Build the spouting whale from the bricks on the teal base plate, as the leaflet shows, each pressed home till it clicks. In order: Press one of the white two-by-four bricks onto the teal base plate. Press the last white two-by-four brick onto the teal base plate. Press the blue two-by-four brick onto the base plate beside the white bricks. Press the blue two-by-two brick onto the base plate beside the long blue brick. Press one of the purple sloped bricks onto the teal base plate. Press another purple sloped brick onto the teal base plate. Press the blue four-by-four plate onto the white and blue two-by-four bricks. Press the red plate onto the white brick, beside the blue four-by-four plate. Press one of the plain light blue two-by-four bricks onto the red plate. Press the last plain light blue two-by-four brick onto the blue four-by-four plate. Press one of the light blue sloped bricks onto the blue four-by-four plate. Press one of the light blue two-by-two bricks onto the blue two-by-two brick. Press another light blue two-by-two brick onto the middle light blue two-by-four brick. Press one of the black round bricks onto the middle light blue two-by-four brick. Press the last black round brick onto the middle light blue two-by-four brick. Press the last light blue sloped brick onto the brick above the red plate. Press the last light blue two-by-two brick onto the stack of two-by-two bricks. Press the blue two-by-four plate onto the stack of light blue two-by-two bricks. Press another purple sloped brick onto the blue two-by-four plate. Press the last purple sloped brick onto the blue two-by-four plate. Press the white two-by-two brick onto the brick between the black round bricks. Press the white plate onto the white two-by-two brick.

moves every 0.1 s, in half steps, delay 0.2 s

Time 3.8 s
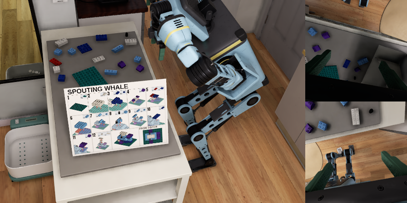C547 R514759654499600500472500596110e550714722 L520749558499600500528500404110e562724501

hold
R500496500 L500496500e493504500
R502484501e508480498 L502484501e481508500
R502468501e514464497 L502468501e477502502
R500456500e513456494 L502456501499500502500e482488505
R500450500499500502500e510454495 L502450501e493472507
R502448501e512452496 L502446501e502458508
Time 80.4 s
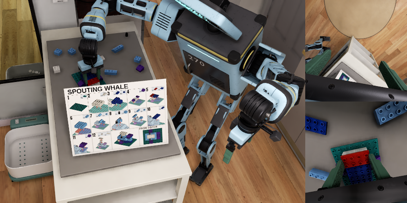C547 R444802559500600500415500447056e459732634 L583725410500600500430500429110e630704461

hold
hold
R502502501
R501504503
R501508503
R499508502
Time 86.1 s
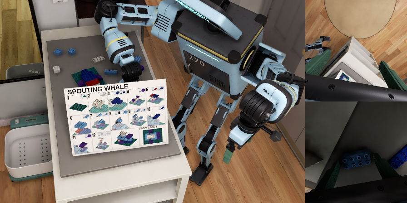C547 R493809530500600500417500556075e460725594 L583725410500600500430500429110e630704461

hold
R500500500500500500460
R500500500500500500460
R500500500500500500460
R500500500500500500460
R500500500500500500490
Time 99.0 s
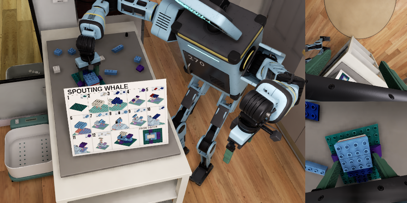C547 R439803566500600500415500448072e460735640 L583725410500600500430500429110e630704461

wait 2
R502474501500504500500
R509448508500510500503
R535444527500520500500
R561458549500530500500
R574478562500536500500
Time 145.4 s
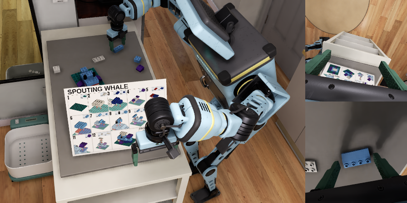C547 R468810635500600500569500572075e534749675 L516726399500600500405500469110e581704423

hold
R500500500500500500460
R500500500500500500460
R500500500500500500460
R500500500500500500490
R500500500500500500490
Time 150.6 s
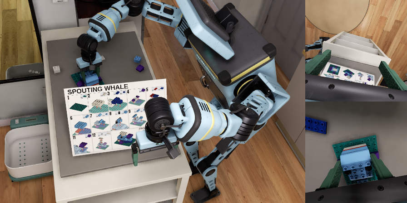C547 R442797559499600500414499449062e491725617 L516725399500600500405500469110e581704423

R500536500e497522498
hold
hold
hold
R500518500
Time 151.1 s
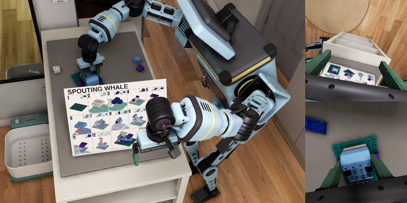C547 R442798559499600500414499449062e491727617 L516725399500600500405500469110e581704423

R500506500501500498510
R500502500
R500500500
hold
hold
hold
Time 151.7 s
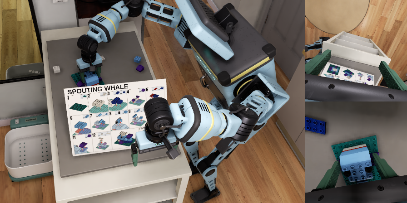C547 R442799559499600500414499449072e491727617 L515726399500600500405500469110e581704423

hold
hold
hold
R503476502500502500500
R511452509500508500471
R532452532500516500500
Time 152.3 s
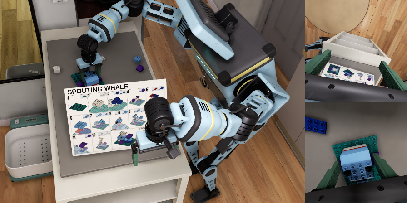C547 R442798559499600500414500449072e491725617 L516725399500600500405500469110e581704423

R554468556501524498500
R567486569498530499500
R572500573500530500500
R574510574501528498500
R574510574501530498500e547522593
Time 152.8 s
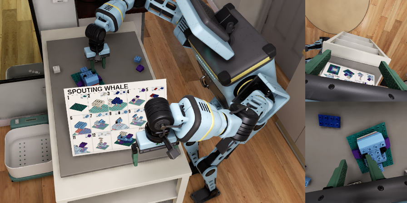C547 R453789569499600500407499464043e497720632 L516725399500600500405500469110e581704423

R573512575500530500500
R574512577500530500500
R574512574501528498500
R572512573501528498500
R574514574501530498500
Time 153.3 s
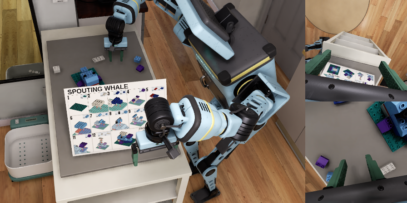C547 R473792589499600500400499492043e511726656 L516725399500600500405500469110e581704423

R572518573501530498500
R565526568501528498500
R556534560501528498500
R537538538501528498500
R522538521503528499500
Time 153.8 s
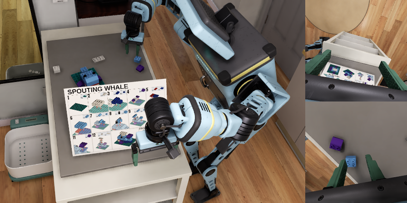C547 R492796609499600500402500519043e533746675 L516725399500600500405500469110e581704423

R508526510503518499500
hold
hold
hold
R501512498
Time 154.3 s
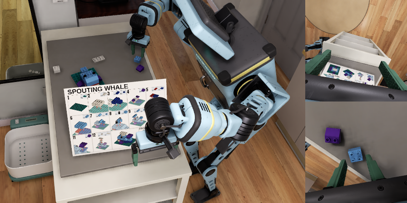C547 R498804614500600500407500537043e542755678 L516725399500600500405500469110e581704423

R499526497
R499534497
R500536500e501492503
R502524501
hold
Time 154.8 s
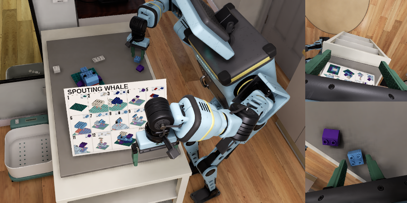C547 R498808614500600501407500537043e542755677 L516725399500600500405500469110e581704423

hold
R500500500500500500460
R500500500500500500460
R500500500500500500460
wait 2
R500500500500500500464
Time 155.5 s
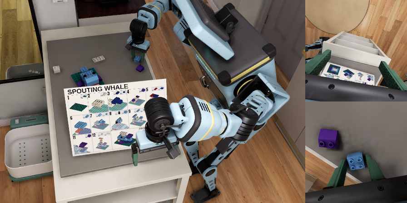C547 R498811614500600500407500537042e542754678 L516725399500600500405500469110e581704423

hold
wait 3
R500474500
R497448498
R487428491498490499500
R474420485498478499500
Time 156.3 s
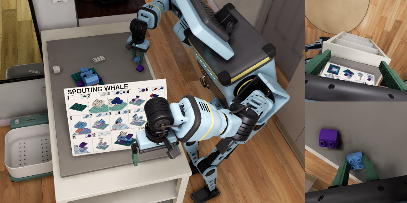C547 R498809614500600500407500537030e542754678 L516726399500600500405500469110e581704423

R451428476500472500500
R433446464500470500500
R418464457500470500500
R413480454500472500500
R411490454500472500500
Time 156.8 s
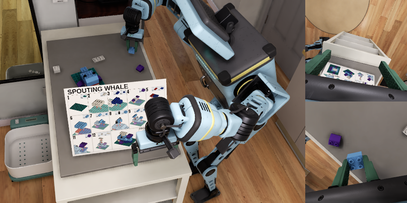C547 R486790608500600500401500516030e527738671 L516725399500600500405500469110e581704423

R411494454499472502500e437450435
R411496454499472502500e441464433
R412496452499472502500e442468427
R412494452499472502500e448474426
R409494453499472502500e449482420
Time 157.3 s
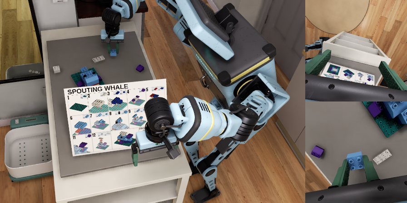C547 R464787597501600500400501492030e512726657 L516726399500600500405500469110e581704423

R411496454500472500500e453492417
R412498455500470500500
R421504461499470502500
R435512468499474502500
R458522480499478502500
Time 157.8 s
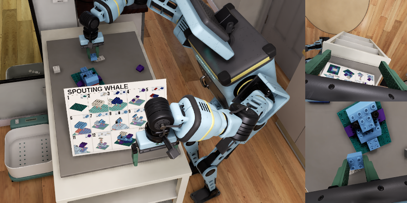C547 R438786583501600500407501463030e496722630 L516725399500600500405500469110e581704423

R481528493502484501500
R494520501502490501500
R499508502
hold
hold
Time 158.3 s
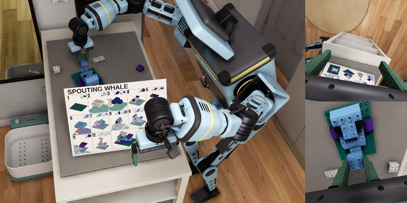C547 R430790579500600500414500448030e493725623 L516725399500600500405500469110e581704423

R499524502
R500546504
R501546503
R502528501
R499514502
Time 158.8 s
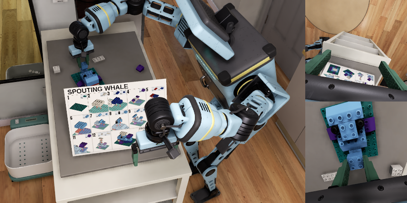C547 R430797579500600501414500449030e492728623 L516726399500600500405500469110e581704423

hold
R497502501
R497502498
R499504497
R504506498
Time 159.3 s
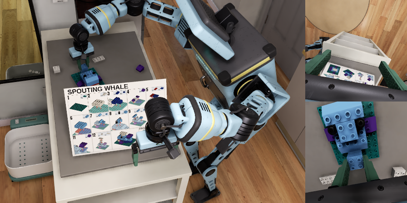C547 R430799579500600500414500449030e492729623 L516725399500600500405500469110e581704423

R503520499
R502534501
R502532501
hold
hold
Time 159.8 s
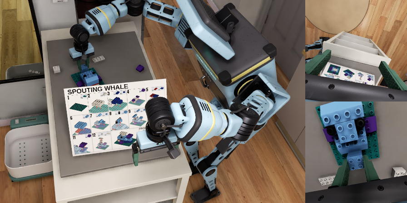C547 R430800579499600500414499449030e492729623 L516725399500600500405500469110e581704423

hold
R502518501499500497500
R502506501499500497510
R502502501
R500500500
hold
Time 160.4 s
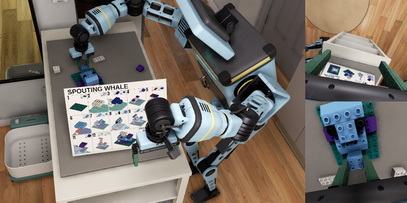C547 R430800579499600500414499449031e492729623 L516726399500600500405500469110e581704423

hold
hold
hold
hold
hold
R503472499
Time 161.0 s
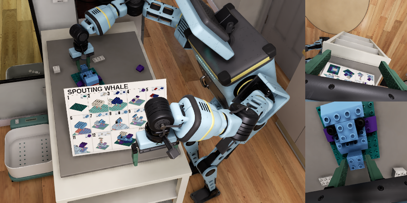C547 R430800579500600500414500449040e492729623 L516725399500600500405500469110e581704423

R509446494500502500535
R534440477500510500500
R562450459500518500500
R580468447500520500500
R588486440500520500500
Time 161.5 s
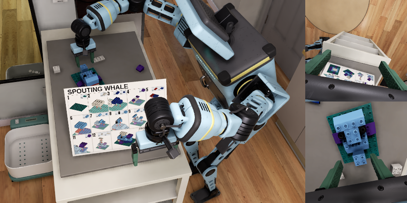C547 R435790576500600500412500453070e493725624 L516725399500600500405500469110e581704423

R590498439500520500500e506482502
R590502439500522500500e503486495
R592512438498522499500
R587524442499520497500
R571546453501520498500
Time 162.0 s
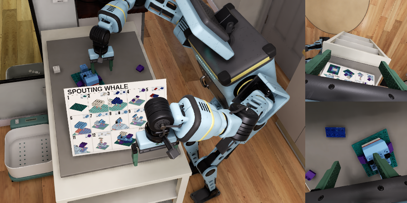C547 R459787560499600500404499471075e496717626 L516726399500600500405500469110e581704423

R552564464500522500500
R530566479498522499500
R513552491498518499500
R506532499500512500500
hold
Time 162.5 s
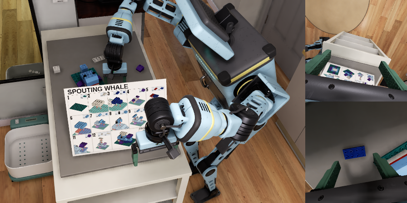C547 R473801550500600500400500491075e494718619 L516725399500600500405500469110e581704423

hold
hold
R501512503
R502526504
R502532504
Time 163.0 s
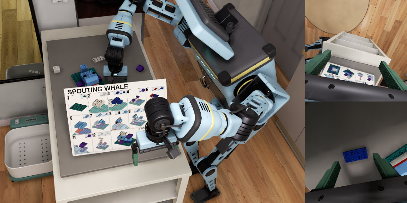C547 R474804550500600500400500494075e493719618 L516725399500600500405500469110e581704423

R503530502500498500500
R502528501
R502524501
R500514500
hold
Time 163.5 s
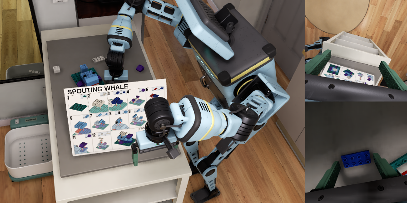C547 R474812550500600500400500493075e492722618 L516725399500600500405500469110e581704423

hold
R500500500500500500460
R500500500500500500460
R500500500500500500460
R500500500500500500460
R500500500500500500490
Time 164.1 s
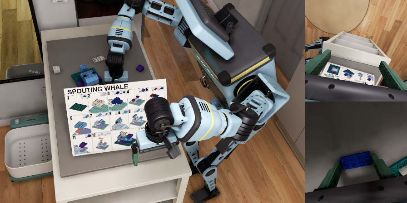C547 R474813550500600500400500493063e492723617 L516725399500600500405500469110e581704423

R500500500500500500490
R500500500500500500490
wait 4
R500476500e503494509
R497450501e508484517
R488428507500492500500
R479420515501486498500
R458424528500482500500
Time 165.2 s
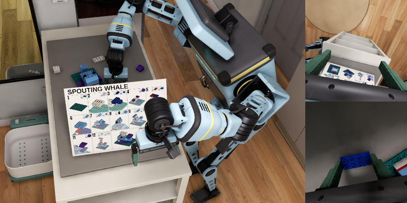C547 R474806551500600500400500492062e492721619 L516726399500600500405500469110e581704423

R441442540500482500500
R426462548500482500500
R420476551501480498500
R419488552500480500500
R418492554500480500500
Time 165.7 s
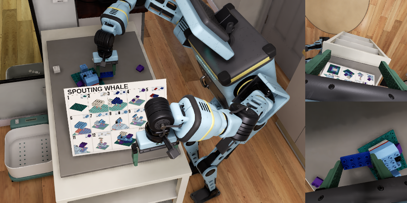C547 R457789562500600500403500474062e496718626 L516725399500600500405500469110e581704423

R418494557500480500500
R419494555500480500500
R429502547502482501500
R440508537501482503500
R462520526501484503500
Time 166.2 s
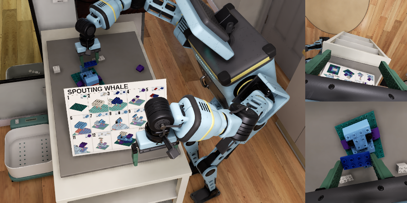C547 R438787575501600500409501458062e495721626 L516725399500600500405500469110e581704423

R482526512500488500500
R495518504500494500500
hold
R500500500
hold
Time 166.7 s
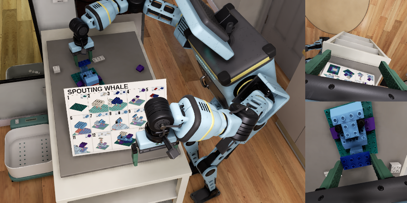C547 R430792580500600500414500449062e493725624 L516725399500600500405500469110e581704423

R498502499
R498510496
R496518495
R499518497
R502514501
R501508503
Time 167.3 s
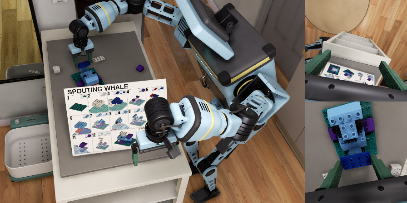C547 R430794579500600500414500449062e492726623 L516726399500600500405500469110e581704423

R496504502
R496504500
R497504498
R500502496
R504506498
